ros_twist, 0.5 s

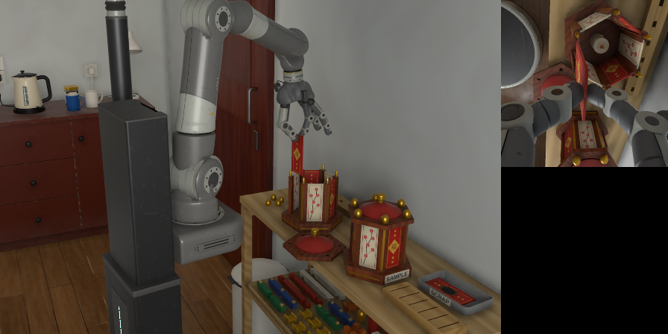R 501 166 312, 11 -1 -99, 99 -4 11, 0, tips 0 -12 175, 30 97 176, 0 9 177, -30 95 176. Base. Camera -559 -1283 826, 49 81 -33, 85 -52 0

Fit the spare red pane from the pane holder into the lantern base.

twist: {linear: {x: 0.005, y: -0.010, z: -0.046}, angular: {x: 0.05, y: 0.01, z: 0.00}}
gripper: {position: 0.000}
thumb: {thumb_x: 0.000, thumb_y: 0.000, thumb_z: 0.000}
index: {index_x: 0.000, index_y: 0.000, index_z: 0.000}
middle: {middle_x: 0.000, middle_y: 0.000, middle_z: 0.000}
ring: {ring_x: 0.000, ring_y: 0.000, ring_z: 0.000}
cmd_vel: {linear: {x: 0.000, y: 0.000}, angular: {z: 0.000}}
